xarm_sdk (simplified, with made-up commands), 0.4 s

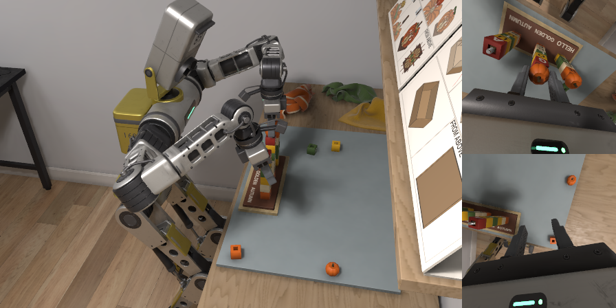R 409 -276 275, 34 16 -93, 42 -91 0, 47. L 375 -6 235, 1 0 -100, -20 98 0, 36. Base. Camera 549 -1208 1027, -20 78 -59, 97 22 -4
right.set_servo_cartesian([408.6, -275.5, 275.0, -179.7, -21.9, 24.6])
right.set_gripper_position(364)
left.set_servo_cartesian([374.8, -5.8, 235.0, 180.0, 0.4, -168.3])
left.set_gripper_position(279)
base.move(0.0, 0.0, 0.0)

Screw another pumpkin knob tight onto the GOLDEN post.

right.set_servo_cartesian([408.9, -275.4, 275.2, -179.7, -21.9, 24.6])
left.set_servo_cartesian([374.0, -5.9, 233.9, 179.9, 0.3, -218.0])
left.set_gripper_position(204)
